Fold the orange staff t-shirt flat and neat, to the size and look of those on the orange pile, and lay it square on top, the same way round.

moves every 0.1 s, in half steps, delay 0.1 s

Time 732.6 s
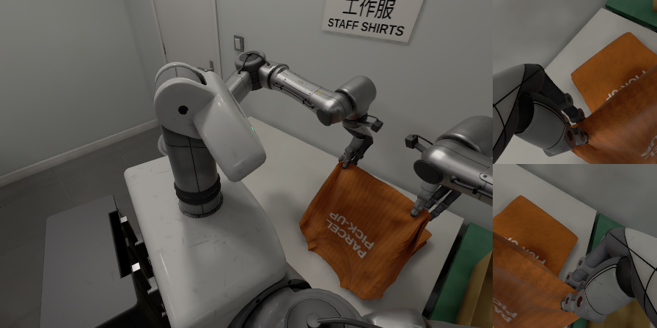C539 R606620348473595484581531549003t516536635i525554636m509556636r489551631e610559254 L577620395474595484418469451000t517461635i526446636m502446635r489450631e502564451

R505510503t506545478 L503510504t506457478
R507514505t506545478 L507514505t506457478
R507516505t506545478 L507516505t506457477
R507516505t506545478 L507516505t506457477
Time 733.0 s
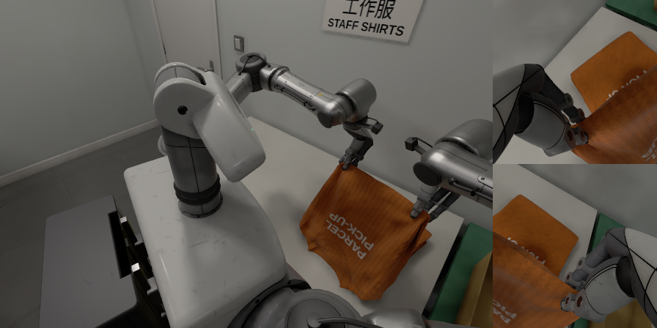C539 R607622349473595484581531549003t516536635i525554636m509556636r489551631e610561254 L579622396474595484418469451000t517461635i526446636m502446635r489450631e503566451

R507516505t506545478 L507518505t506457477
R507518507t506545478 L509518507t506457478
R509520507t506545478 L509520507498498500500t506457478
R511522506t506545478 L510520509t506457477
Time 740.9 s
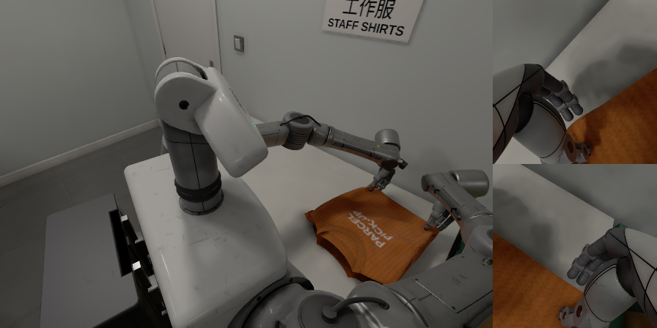C539 R660679381471594482580534549038t514523634i524578635m506578635r489578632e608601303 L632679428471594482420466451038t514476634i525422635m507422635r489422632e537605422

R511492506505500493500 L509494507505500493500
R513490506505500493500 L512490508505500493500
R513488506505500491500 L512488508505500491500
R512486508505500491500 L512484508505500491500
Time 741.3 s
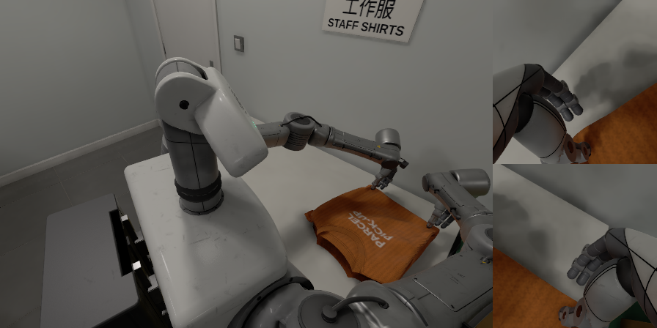C539 R663678383475596484581530550038t514523634i524578635m506578635r489578632e607602304 L635678430475596485418471450038t514476634i525422635m507422635r489422632e537605421

R510482509507500491500 L510482509507500491500
R509478507507500491500 L509480507506500489500
R509476505506500489500 L507478505506500489500
R507474503506500489500 L505474505506500489500
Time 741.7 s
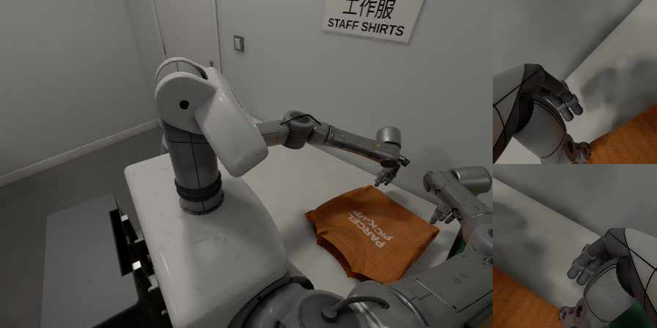C539 R666674385481598488583522551038t514523634i524578635m506578635r489578632e608601303 L638674432482598489417479449038t514476634i525422635m507422635r489422632e537604422

R505472503506502489500 L503470504507500491500
R502470502507502491500 L500470502505500491500
R498470500507500491500 L500470500505500491500
R498468498505500491500e504484489 L498468500505500491500
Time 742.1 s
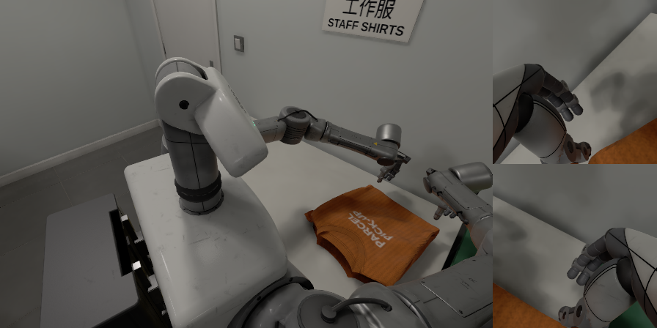C539 R668669387488599493585514551038t514523634i524578635m506578635r489578632e610599300 L640669433488599493415486449038t514476634i525422635m507422635r489422632e535602426

R496468499505500493500 L496468499505500491500e494488511
R496470499505500493500 L493472497503500493500e493488509
R493474497 L493474497503500493500e495486509
R495476497502500498500 L495476497e498492502
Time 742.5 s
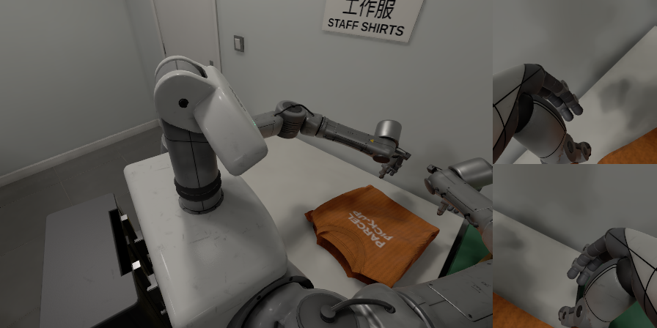C539 R668663387494600496585507551038t514523634i524578635m506578635r489578632e611594295 L640663433494600496415492448038t514476634i525422635m507422635r489422632e532599430

R497472496 L498472498
R496472499 L496472499498500502500
R495470497498500502500 L494468499499500504500
R493464495497500505500 L491464497497500505500
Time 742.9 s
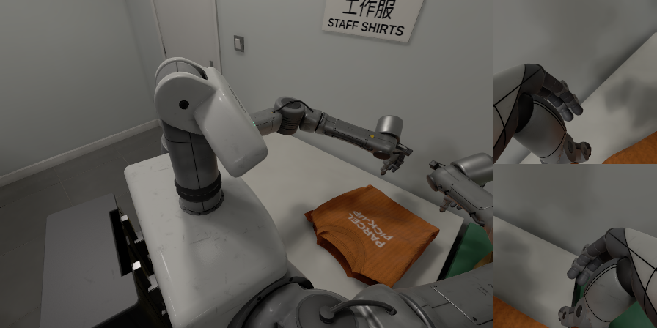C539 R668658386494600496585507551038t514523634i524578635m506578635r489578632e612592293 L640658433494600496415493448038t514476634i525422635m507422635r489422632e531596431

R491458495497500505500 L489460496497500505500
R488456492497500507500 L487456494497500505500
R484454491497500507500 L485454493497500507500
R482452487495500507500 L480454489497500507500
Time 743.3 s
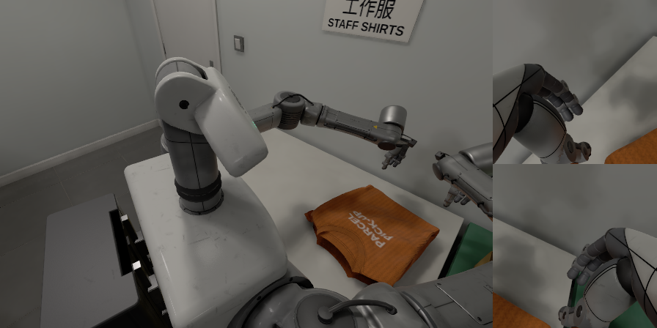C539 R666650385490599494585511551038t514523634i524578635m506578635r489578632e612588293 L638650432491599494415489448038t514476634i525422635m507422635r489422632e531591432

R477452486495500505500 L476452488497500507500
R473450482495500507500e499466494 L469450487495500507500e495468505
R468448479495498507500 L465448484495500507500e493462507
R465448474495500507500 L460448480495500507500e490464510
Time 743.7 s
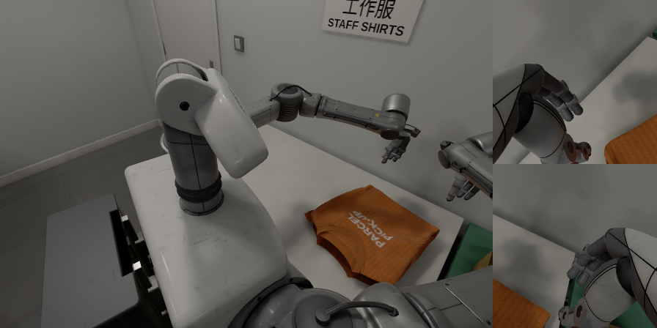C539 R662641382486599491585516551038t514523634i524578635m506578635r489578632e613581290 L633641430486599492416484449038t514476634i525422635m507422635r489422632e529585434

R459448473495500507500 L456448477495500507500e488470512
R454450469495500509500 L451450476495500509500
R450452468495500509500 L447452475495500509500
R447454464495500507500 L442452471495500507500
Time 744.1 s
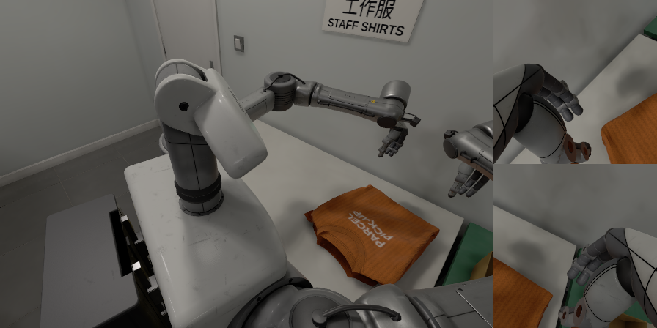C539 R653631376481598488584522550038t514523634i524578635m506578635r489578632e613573284 L624631425481598489417478449038t514476634i525422635m507422635r489422632e524577439

R445454463495500507500 L440454470495500507500
R442456459495500509500 L436456470495500507500
R442458459495500509500 L436460468495500509500
R443462461495500507500 L436464468495500509500
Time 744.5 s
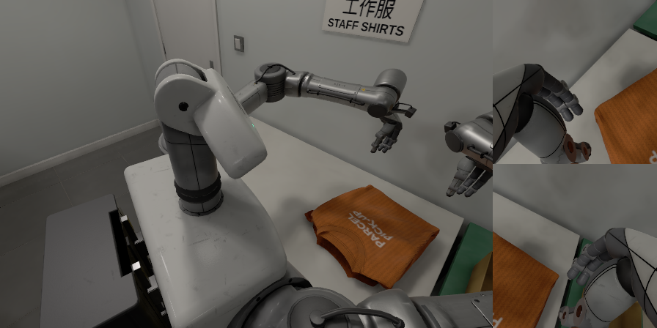C539 R642622368477596486582527550038t514523634i524578635m506578635r489578632e613567275 L611622419478596486418474450038t514476634i525422635m507422635r489422632e517572443

R441466461495500507500 L438464468495500507500
R443468461497500507500e495476470 L440468470497500507500e476476512
R447470464497500507500e493476471 L442472471497500507500e477476510
R450474466 L444474471
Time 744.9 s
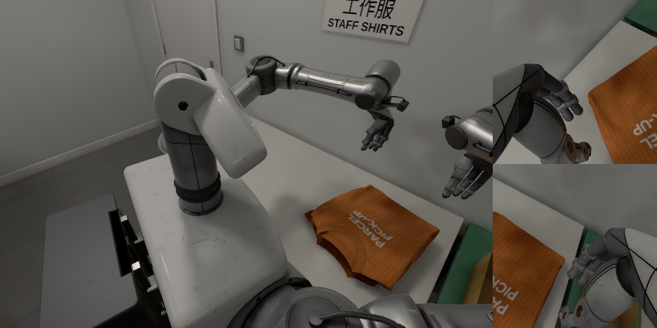C539 R631615360473595484581531549038t514523634i524578635m506578635r489578632e612562267 L599615413473595484419469450038t514476634i525422635m507422635r489422632e511567447

R454478469497500505500 L449476474497500505500
R463482476497500505500 L460482480497500505500
R480490487 L478492490
hold
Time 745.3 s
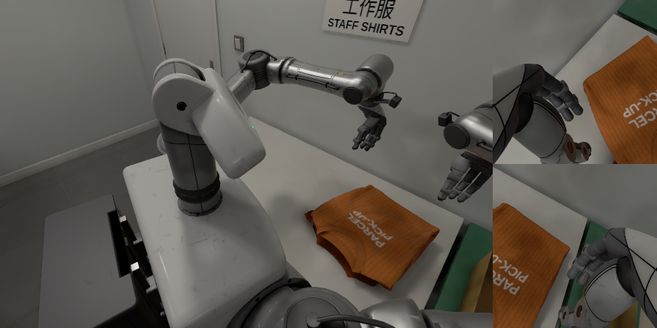C539 R622611355471594482581534548038t514523634i524578635m506578635r489578632e611558261 L590611408471594482420466451038t514476634i525422635m507422635r489422632e506563449

L500498500
hold
hold
hold
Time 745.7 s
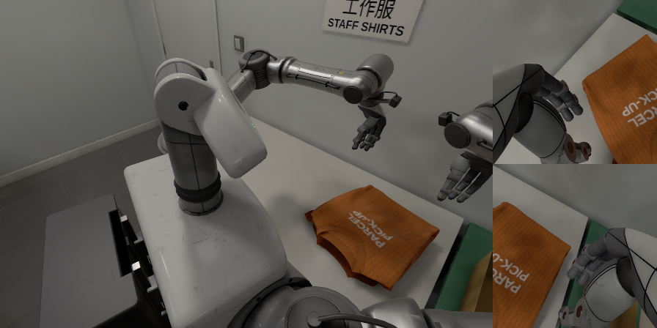C539 R623611355470594482580535548038t514523634i524578635m506578635r489578632e611558261 L590611408471594482420465451038t514476634i525422635m507422635r489422632e505563449

B494500500
R498498498 B482500500
B467500500
B454500499
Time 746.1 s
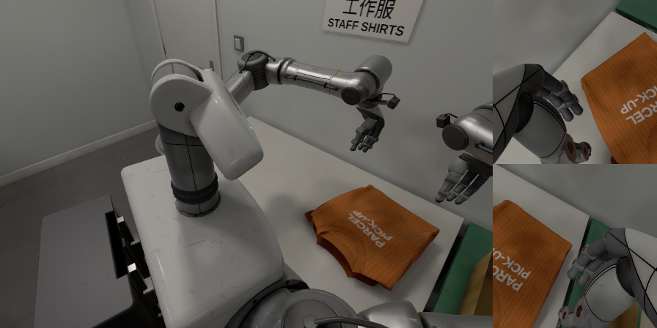C539 R620612353470593481580536548038t514523634i524578635m506578635r489578632e608558259 L587612406470594482420465451038t514476634i525422635m507422635r489422632e503563448

B444500499
B438500499
B437500500
B440500500
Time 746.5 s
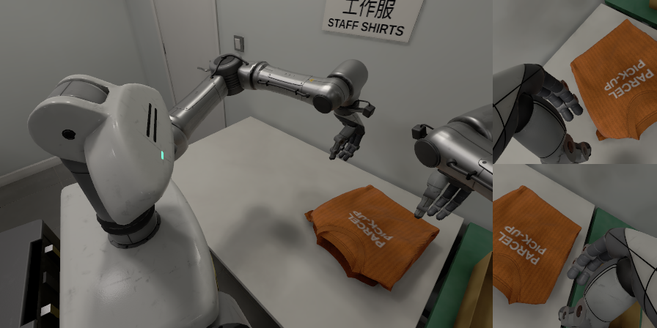C539 R598610339471594482581535548038t514523634i524578635m506578635r489578632e589557248 L565610393471594482420466451038t514476634i525422635m507422635r489422632e485563436

B446500499
L502502502 B455500499
B469500500
B484500500
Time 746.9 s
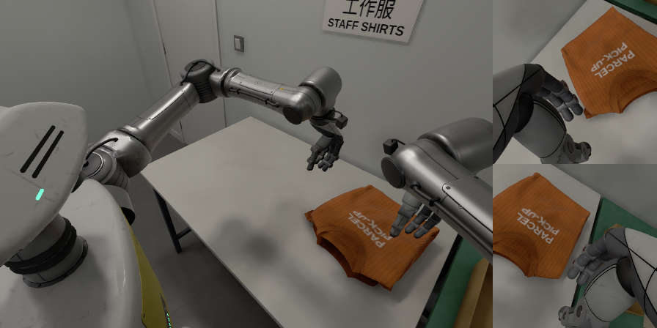C539 R581611328470594482581535548038t514523634i524578635m506578635r489578632e570558236 L548611382471594482420466451038t514476634i525422635m507422635r489422632e466563425

hold
hold
hold
hold
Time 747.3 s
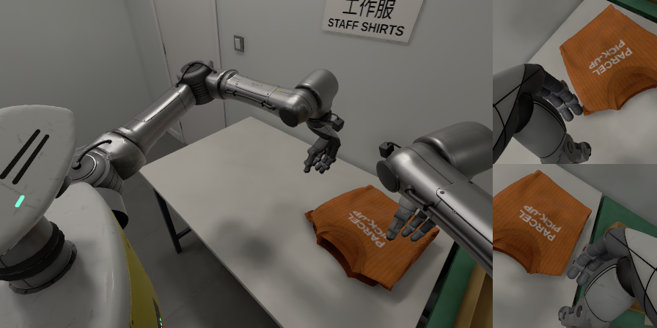C539 R580612328470594482580535548038t514523634i524578635m506578635r489578632e567558235 L548612382470594482420465451038t514476634i525422635m507422635r489422632e463563422

hold
hold
hold
hold
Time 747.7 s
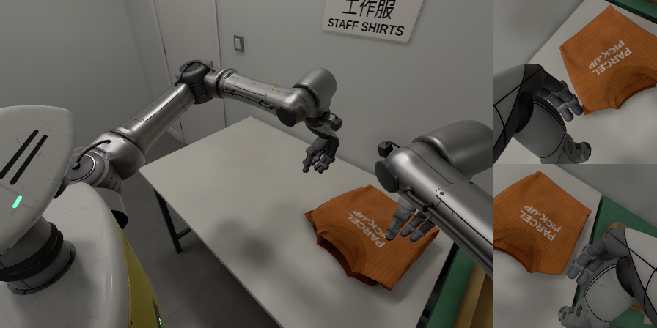C539 R579611327471594482581535548038t514523634i524578635m506578635r489578632e567558234 L546611381471594482420466451038t514476634i525422635m507422635r489422632e462563423

hold
hold
Lt500499500i500498500
Lt502486500i501483501m500492502r500498500
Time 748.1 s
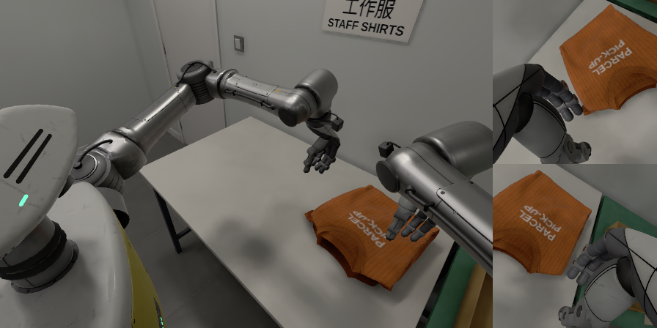C539 R579611328470594482580535548038t514523634i524578635m506578635r489578632e567558234 L547611381470594482420465451038t514476634i525422635m507422635r489422632e463563423

Lt506463496i503456494m500465503r499484501
Lt511440483i504435478m499439494r497455497
Lt514434469i503443471m498428477r494438484
Lt510455473i501470480m498448473r494447479
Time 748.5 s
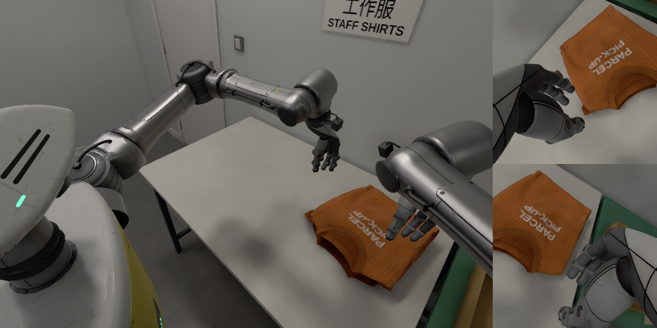C539 R579611328470594482581535548038t514523634i524578635m506578635r489578632e567558234 L547611381470594482420466451044t522432627i528368624m507375636r487391632e463563423

Lt505479484i500489490r495466477
Lt502492492i500495494m499490490
Lt501495495r499492492
Rt500501500i501501501 Lm500498498
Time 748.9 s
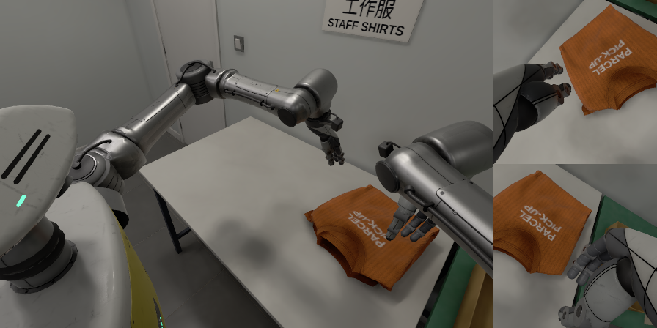C539 R579611328470594482581535548038t514523634i524578635m506578635r489578632e567558234 L547611381471594482420466451041t530399605i529347607m505335611r481346607e463563423

Rt502514500i502516501m500508502r500502500
Rt507542494i503540495m500535504r499517501
Rt512565479i503560482m499560495r497542498
Rt513565469i502555475m498572477r495560486
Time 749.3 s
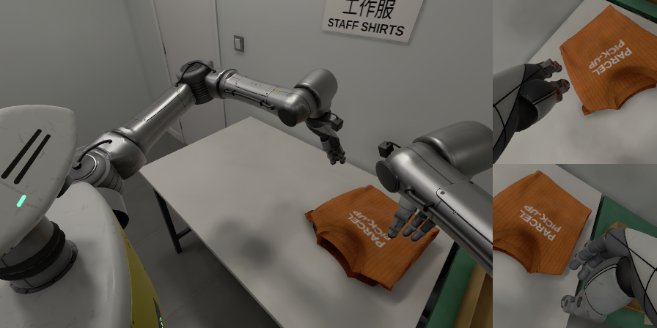C539 R579611328470594482581535548038t518548633i527605634m507599640r488588633e567558234 L547611381470594482420466451039t530396601i529346605m505334610r481344605e463563423

Ri501534478m498552472r494558474
Rt504519485i501517485m499527480r495536477
Rt501504497i501508491m500510490
Rt501504496r499506494
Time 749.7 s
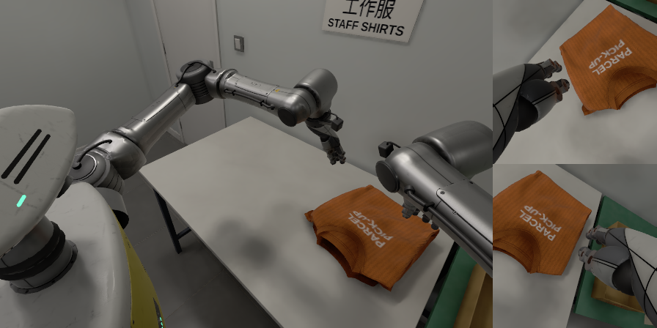C539 R579611328470594482581535548041t530601605i529652608m505663613r482653609e567558234 L547611381470594482420466451039t530395601i529346605m505334610r481344605e463563423

R498502498 L496502501
R497512494502500498500i500501499 L492512501502500498500
R496524490503500493500 L488524502503500493500
R494532489505500491500 L487532504505500491500
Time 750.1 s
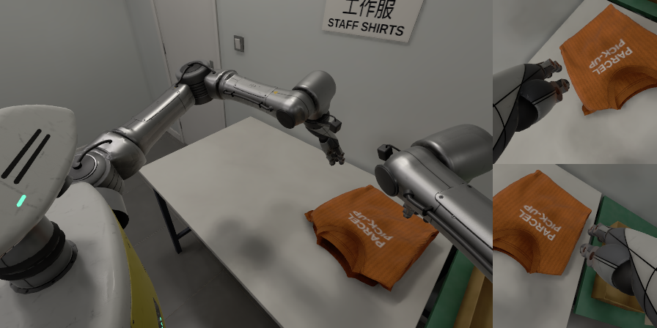C539 R579613327471594483581534548040t530604602i529655604m505666610r481656605e567558234 L546613381472594483419467451039t530395601i529346605m505334610r481344605e462563423

R494536489505500491500 L485536505505500491500
R496540487507500493500 L485540505505500491500
R495542485507500491500 L483544507507500491500
R495548485507500491500 L483546507507500491500
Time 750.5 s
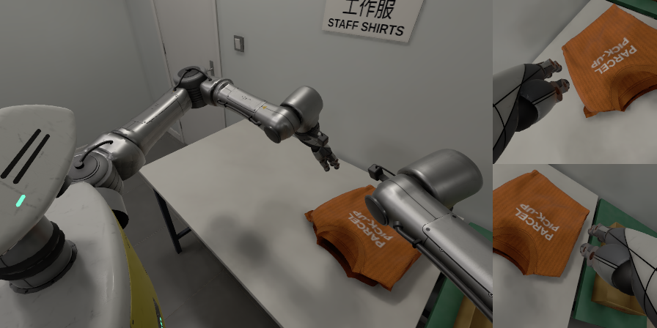C539 R579621325477596486583527549040t530604601i529655604m505666610r481656605e568562229 L544621383478597486417474450039t530395601i529346605m505334610r481344605e458568426

R495550485506500489500 L481550505506500489500
R495552483506500489500 L479554506506500489500
R493556483508500488500 L479556508506500489500
R493558481508500488500e502540475 L477558508508500488500
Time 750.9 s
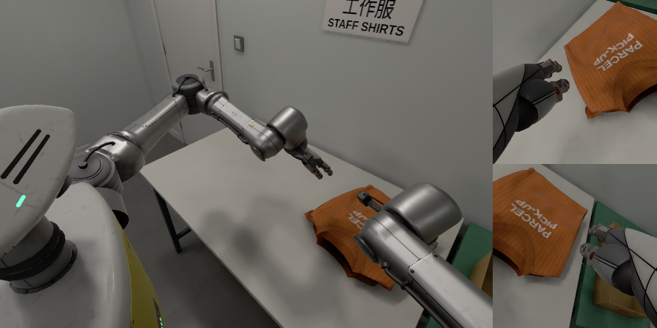C539 R579632322485598490584518550040t530604601i529655604m505666610r481656605e568569224 L541632384485599491416483449039t530395601i529346605m505334610r481344605e454575429

R495560481508500486500e501536480 L477560508508500486500
R495562481508500486500e501544480 L477562508508500486500
R493564481508500486500e501552480 L477564510508500486500
R492566479508500486500 L477564510508500486500
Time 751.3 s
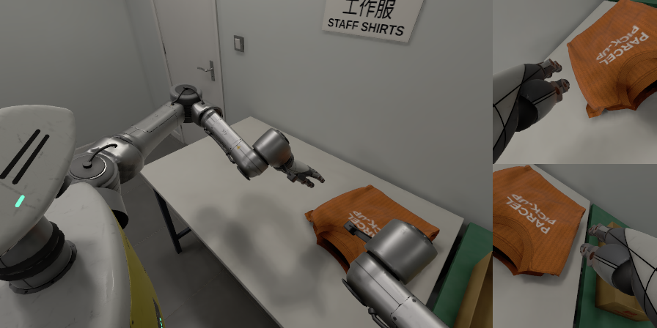C539 R578644318494600496586507551040t530604601i529655604m505666610r481656605e568577219 L537644386494600497415494448039t530395601i529346605m505334610r481344605e449584432

R494566479508500486500e498536488 L477564508508500486500e475552508
R494566479510498486500e494560477 L475566508508500486500e475552506
R495564481510498486500 L475566508507500485500e472554505
R494568477508500486500 L475568508508500486500
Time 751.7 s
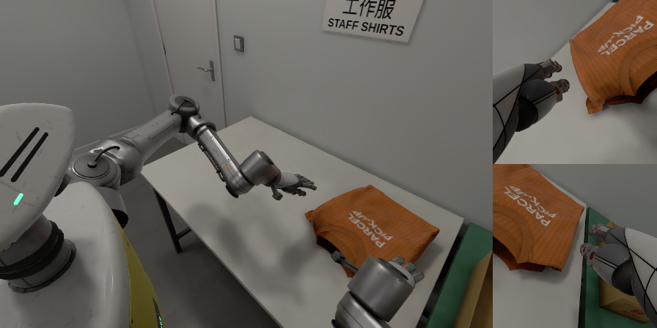C539 R578658315504600503585495552040t530604601i529655604m505666610r481656605e568587214 L533658389504600503415505448039t530395601i529346605m505334610r481344605e444594434

R495562481508500486500 L477564508508500486500
R495564481508500486500 L477564510508500486500
R495564481510500486500 L479562510508500486500
R495560481508500486500e485554484 L479560508508500486500e477552494
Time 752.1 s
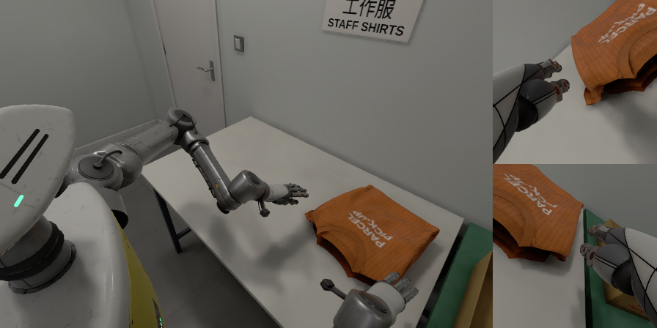C539 R578671311514599508584484551040t530604601i529655604m505666610r481656605e565601209 L529671391514599508416516449039t530395601i529346605m505334610r481344605e437606434

R495558483508500488500e486548488 L479558506508498486500e479548494
R497554484508500488500 L481554507506498489500
R495552485506500489500 L481552507506500489500
R495548485506500489500 L483548507506500489500
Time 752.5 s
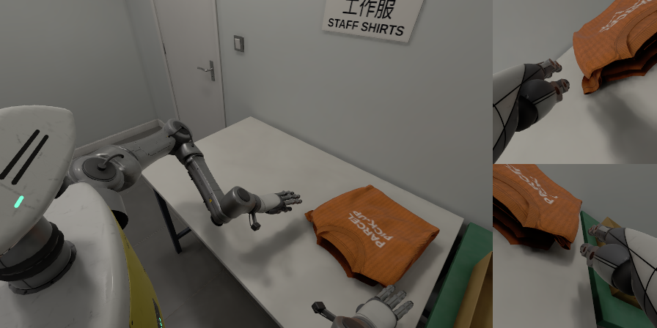C539 R577683308523596514582474550040t530604601i529655604m505666610r481656605e562611206 L525683393522597514418526449039t530395601i529346605m505334610r481344605e432617433

R495544485507500491500 L483546507507500491500
R496542487507500491500e487532494 L485542505505500491500
R496538489505500493500 L485538505505500491500
R496534490505500493500 L487534504505500493500e491520493
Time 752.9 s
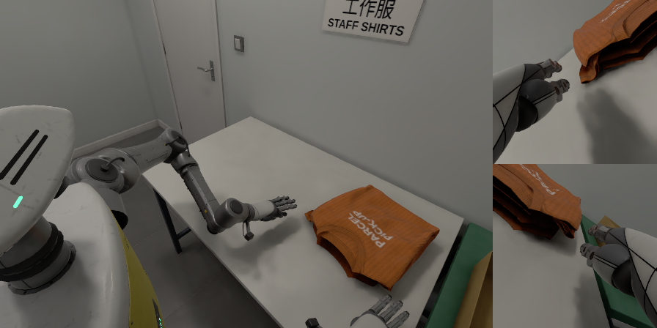C539 R577693305529594518580466549040t530604601i529655604m505666610r481656605e558620203 L523692394529594518420534451039t530395601i529346605m505334610r481344605e427625431

R497526492503500493500 L490526504503500495500
R497514494 L494514503
L496504501500500498500
hold
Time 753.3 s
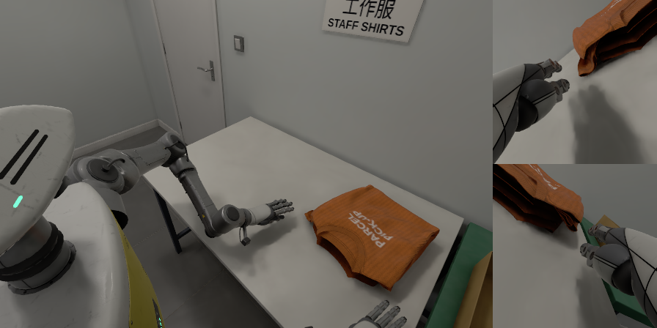C539 R577697304532593519579462549040t530604601i529655604m505666610r481656605e556624203 L521697395532593519421537452039t530395601i529346605m505334610r481344605e425628430

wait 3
L500498500
hold
L500498500
hold
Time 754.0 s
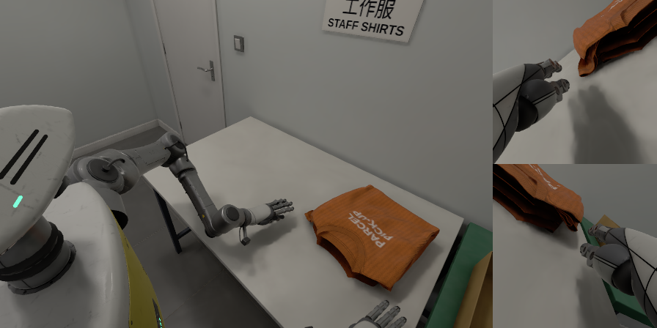C539 R577697304532593519579463549040t530604601i529655604m505666610r481656605e556624203 L521697395532593519421538452039t530395601i529346605m505334610r481344605e425628430

hold
R500482500498498502500 L504492497502500498500
R500464500497496505500 L508488497503500495500
R498450502495494507500 L509482494505500493500
R497446507495494509500e516452501 L511480494505500491500
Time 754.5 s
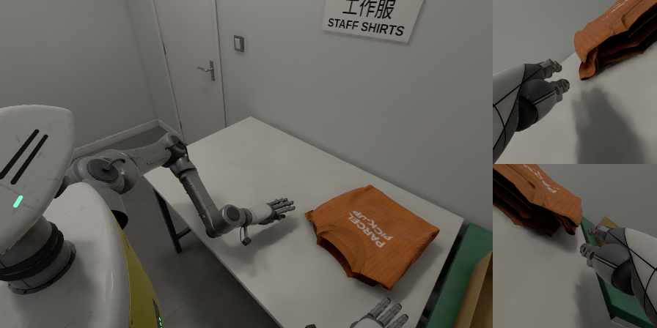C539 R577693304530594518579465551040t530604601i529655604m505666610r481656605e557621202 L523696395534592521422540452039t530395601i529346605m505334610r481344605e426628430

R494440511493492509500e519444507 L513476494505500491500
R493436517491492510500 L515476493507500491500
R492432522491490510500 L517474493506500489500
R488432526492490512500 L517474493508500488500
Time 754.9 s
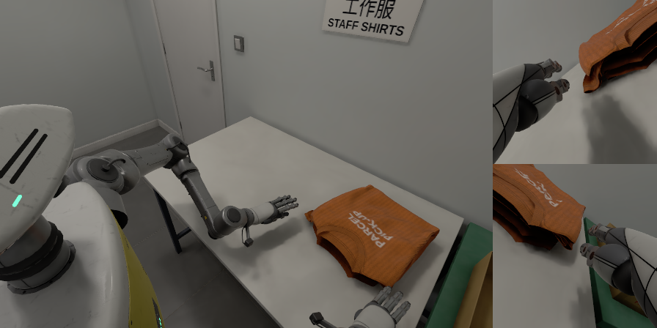C539 R576681307523596515578473556040t530604601i529655604m505666610r481656605e560611202 L526691394540589524424547454039t530395601i529346605m505334610r481344605e427629429

R483430533490490512500 L517472491508500488500
R483432542490490512500e525440542 L517470491508500488500e520502497
R480436548490490512500e525442551 L519472493506500487500e520500497
R478440550492490512500e524444557 L517472493506500487500
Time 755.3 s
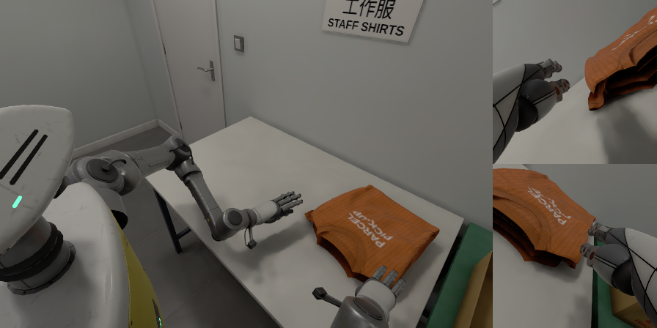C539 R573667314513599510575484564040t530604601i529655604m505666610r481656605e565599208 L530685392547583529429555457039t530395601i529346605m505334610r481344605e430631428

R475444553492490512500e523454561 L517474491506500489500
R473450555491492510500e519460562 L515474491507500491500e511504496
R475454555493492509500 L515476493507500491500e515500493
R477462553493492509500 L513480494507500491500
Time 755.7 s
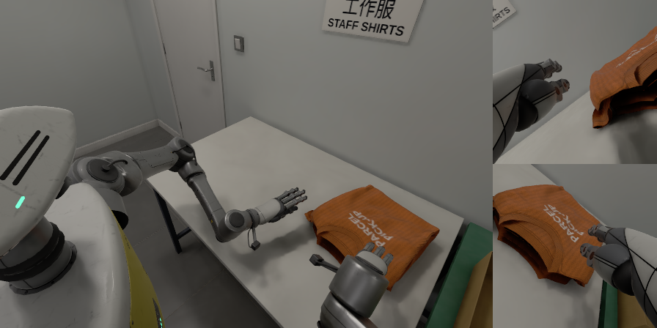C539 R567657325505600504572493569040t530604601i529655604m505666610r481656605e569589219 L534680391553578532433562459039t530395601i529346605m505334610r481344605e433632427

R478468546495494507500 L511482494505500491500
R482474540495496505500 L509484494503500493500
R488484524 L504490497
hold
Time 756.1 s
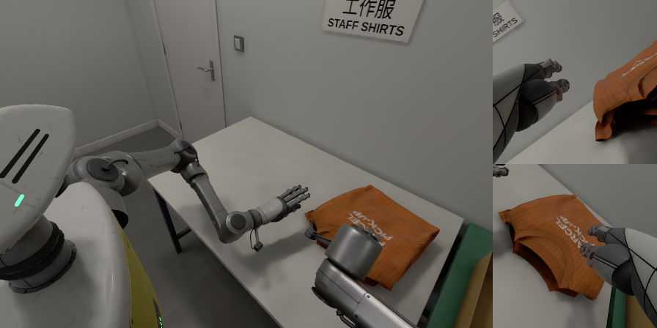C539 R563651334500600500570500572040t530604601i529655604m505666610r481656605e571584230 L537676390557574535437567461039t530395601i529346605m505334610r481344605e435632426

hold
hold
hold
R498498498
Lt499502503i500501502m500501501
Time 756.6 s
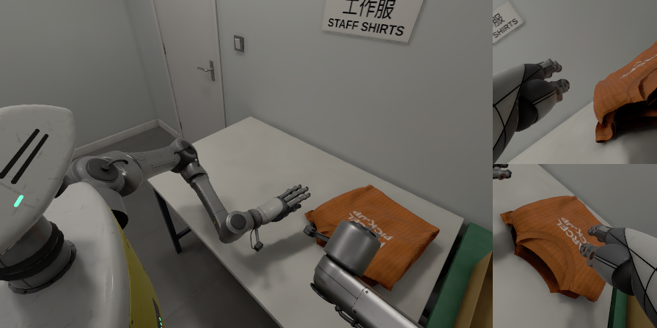C539 R563651334500600500569500572040t530604601i529655604m505666610r481656605e571583231 L537676390557574535437567461039t530395601i529346605m505334610r481344605e435632426

Lt495522519i499510511m500508507r500502503
Lt487558534i497522520m501524518r503512512
Lt482594531i497532524m501535521r506528521
Lt484593514i497530519m501536517r506533520
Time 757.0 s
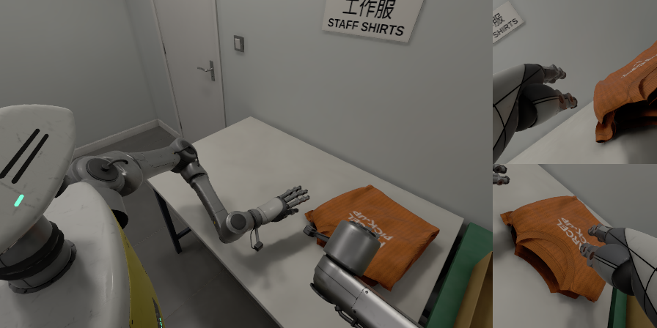C539 R563651334500600500570500572040t530604601i529655604m505666610r481656605e571583231 L537676390557574535437567461058t522429627i527360620m505350623r483351613e435632426

Li498521511m501530509r504523512
Lt496531495i499512505r502517506
Lm500509501r501510503
hold
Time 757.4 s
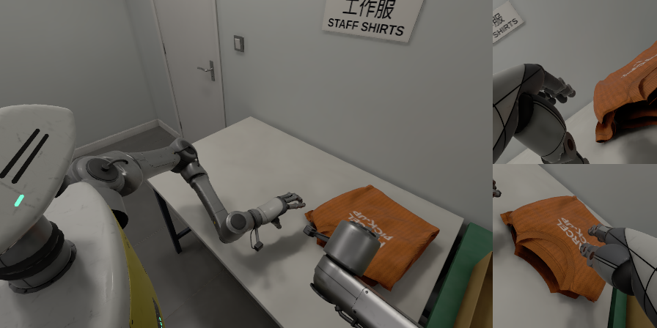C539 R563651334500600500570500572040t530604601i529655604m505666610r481656605e571583231 L537676390557574535437567461104t509508634i525387635m507385636r488382630e435632426

Rt499498502i499498502
Rt495478519i498489511m500493507r501498503
Rt487442534i498479519m501479517r503488511
Rt482406531i497464526m501462522r505472521
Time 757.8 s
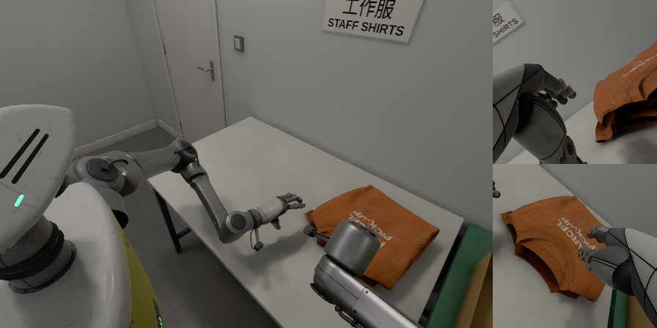C539 R563651334500600500570500572045t528594611i528649611m505662614r482656607e571583231 L537676390557574535437567461104t509510633i525388635m506387636r488387631e435632426

Rt483407514i498472518m502462517r506466521
Rm501468509r505472514
Rt495469495i499490504r503482506
hold
